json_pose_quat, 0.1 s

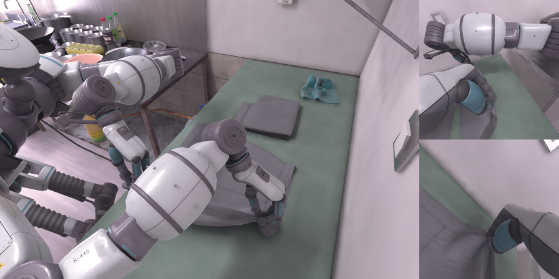R 884 -265 115, -8 -21 -97, 92 -38 0, 0, tips 20 54 151, 24 71 154, 5 67 152. L 528 -206 186, -12 -28 -95, -93 38 0, 0, tips 22 -53 150, 30 -71 154, 7 -66 151. Base. Camera 785 -590 697, -6 73 -68, 100 3 -5
{"right": {"position": [0.884, -0.265, 0.115], "rotation": [0.064, 0.825, 0.553, -0.093], "gripper": 0.000, "thumb": [0.020, 0.054, 0.151], "index": [0.024, 0.071, 0.154], "middle": [0.005, 0.067, 0.152]}, "left": {"position": [0.528, -0.206, 0.186], "rotation": [0.128, 0.552, -0.819, 0.086], "gripper": 0.000, "thumb": [0.022, -0.053, 0.150], "index": [0.030, -0.071, 0.154], "middle": [0.007, -0.066, 0.151]}, "base": [0.000, 0.000, 0.000]}

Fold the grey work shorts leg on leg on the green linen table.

{"right": {"position": [0.890, -0.251, 0.127], "rotation": [0.074, 0.823, 0.552, -0.112], "thumb": [0.025, 0.081, 0.137], "index": [0.029, 0.048, 0.144], "middle": [0.006, 0.061, 0.149]}, "left": {"position": [0.538, -0.184, 0.208], "rotation": [0.151, 0.550, -0.816, 0.100], "thumb": [0.025, -0.079, 0.137], "index": [0.029, -0.050, 0.144], "middle": [0.006, -0.062, 0.149]}}
